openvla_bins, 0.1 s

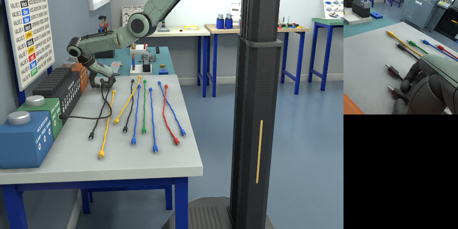R -345 -131 1824, -13 82 55, 95 -6 31, 10, tips 22 36 129, 24 78 130, 7 52 89, -13 48 79. Base. Camera 1357, -1 -94 -35

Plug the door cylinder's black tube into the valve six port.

128 128 128 128 128 128 23 128 128 128 128 128 128 128 128 128 128 128 128 128 128 128
